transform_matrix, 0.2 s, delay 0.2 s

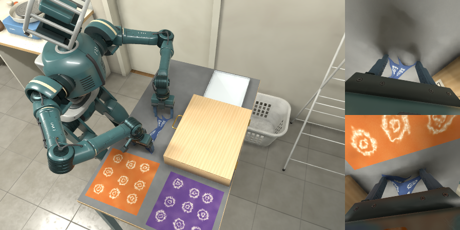R 404 -143 14, 1 13 -99, -100 3 -1, 89. L 420 67 14, 4 -17 -98, 98 22 1, 73. Base. Camera 827 -661 1091, -27 55 -79, 92 38 -5
right matrix: -0.031 -0.999 0.014 0.404 -0.991 0.032 0.133 -0.143 -0.133 -0.010 -0.991 0.014; gripper: 0.089
left matrix: -0.217 0.975 0.045 0.420 0.960 0.222 -0.171 0.067 -0.177 0.006 -0.984 0.014; gripper: 0.073
base: 0.000 0.000 0.000

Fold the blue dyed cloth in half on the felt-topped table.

right matrix: -0.046 -0.999 -0.029 0.400 -0.990 0.041 0.131 -0.145 -0.130 0.034 -0.991 0.002; gripper: 0.091
left matrix: -0.218 0.975 0.035 0.420 0.961 0.220 -0.164 0.066 -0.168 -0.003 -0.986 0.002; gripper: 0.074
